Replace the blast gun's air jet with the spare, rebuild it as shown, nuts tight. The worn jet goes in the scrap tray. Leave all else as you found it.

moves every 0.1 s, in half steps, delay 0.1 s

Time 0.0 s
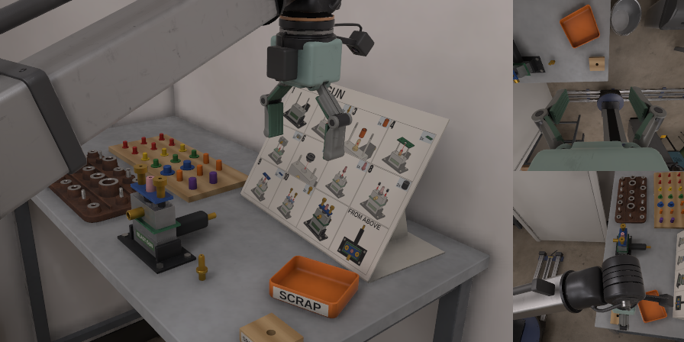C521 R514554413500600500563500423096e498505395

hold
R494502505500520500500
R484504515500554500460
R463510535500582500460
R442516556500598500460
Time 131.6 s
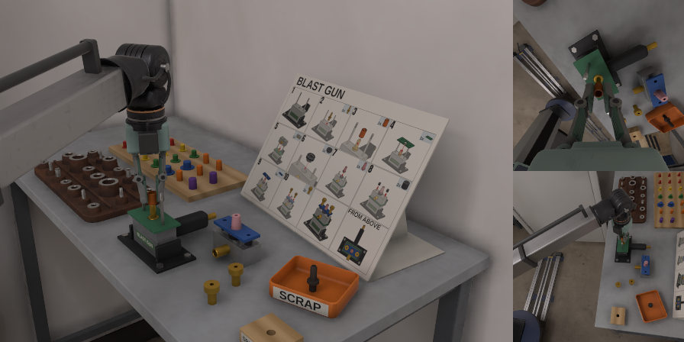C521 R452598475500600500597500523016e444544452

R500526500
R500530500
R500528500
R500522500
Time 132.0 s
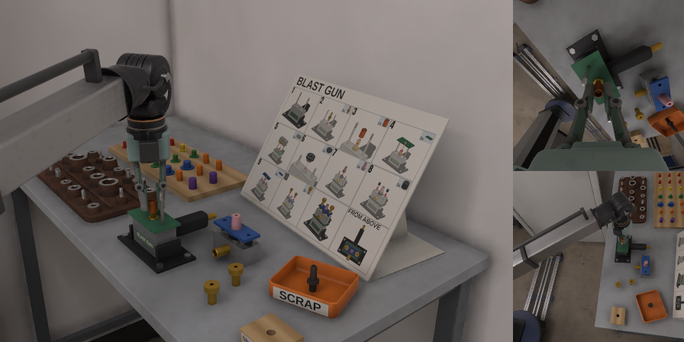C521 R452603475500600500597500523016e444547451

hold
R498506499
hold
hold
hold
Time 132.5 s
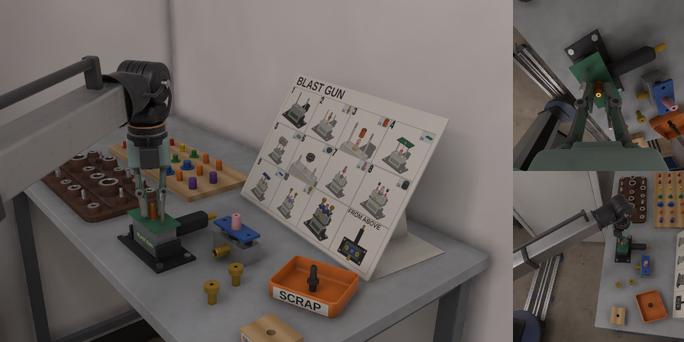C521 R452605475500600500597500523016e444550451

R500500500500500500515
hold
hold
hold
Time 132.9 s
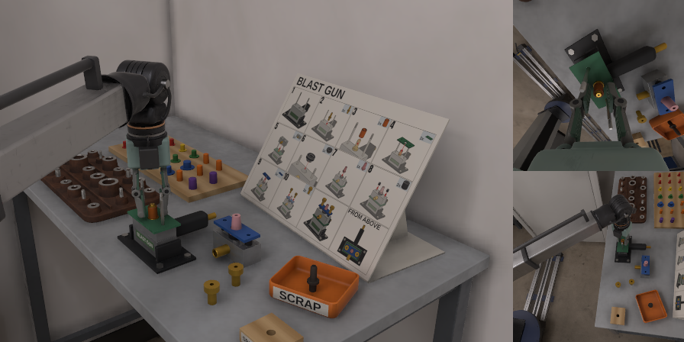C521 R452605475500600500597500523031e444550451

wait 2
R500488500
R500470500
R500440500
R500418500500498500500
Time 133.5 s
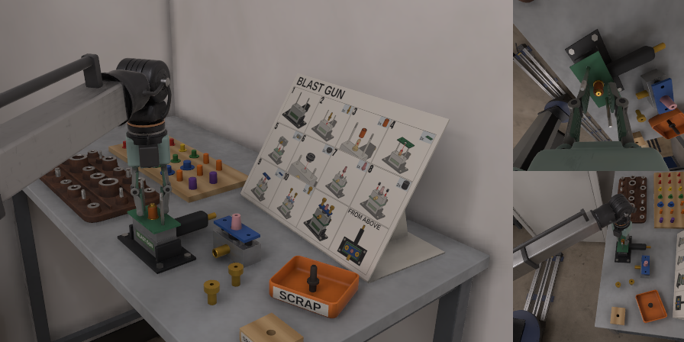C521 R452603475500600500597500523031e444548451

R504416501500492500500
R513426500500486500525
R540452497499478502500
R569472495499472502500
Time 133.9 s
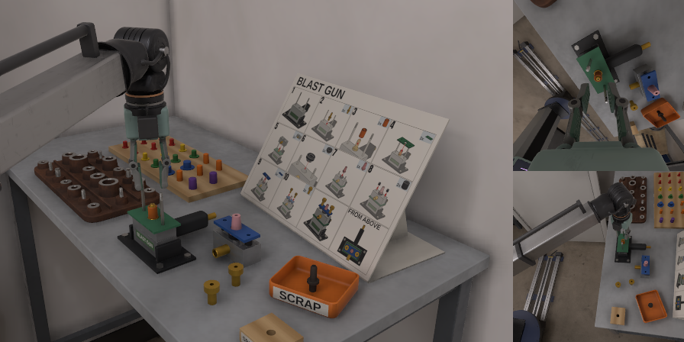C521 R453590475500600500596500526031e444537451

R606494490500468500500
R630512488500468500500
R641528486500468500500
R638538487498468499500
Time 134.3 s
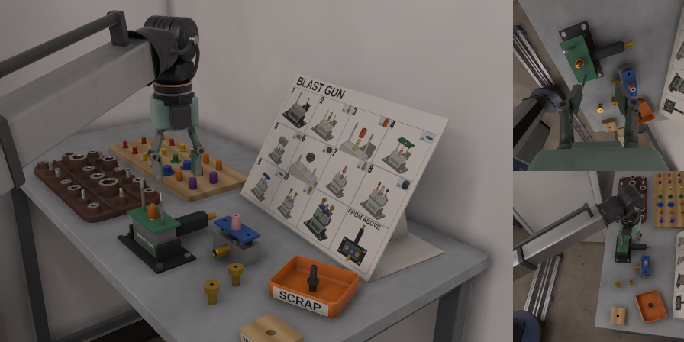C521 R467587474500600500591500542056e458534451

R613546490498468499500
R583550493501470498500
R546548495501478498500
R522544497
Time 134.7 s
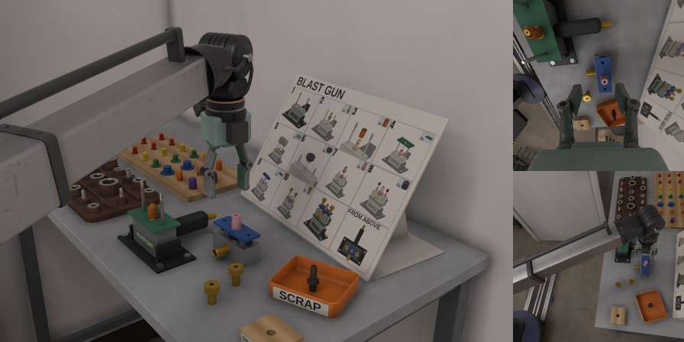C521 R487594472500600500581500558056e476540450

R506530499
R500518500500498500500
hold
hold
